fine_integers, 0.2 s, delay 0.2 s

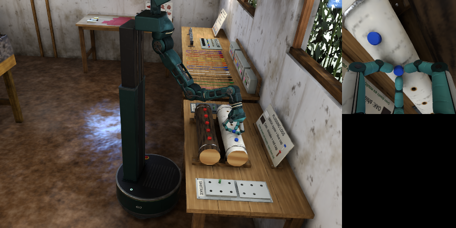R 577 -237 134, 0 0 -100, -63 77 0, 28, tips 0 -23 136, 19 11 136, -19 11 136. Base. Camera 475 -1667 1063, -16 84 -51, 98 22 5
57719,-23656,13386,-10576,29550,47,2763,0,-2293,13551,1877,1084,13574,-1883,1087,13609,0,0,0

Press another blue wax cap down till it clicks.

57074,-25227,14683,-10587,29556,55,2828,0,-2223,13566,1978,1084,13674,-1902,1098,13679,-2,0,-3
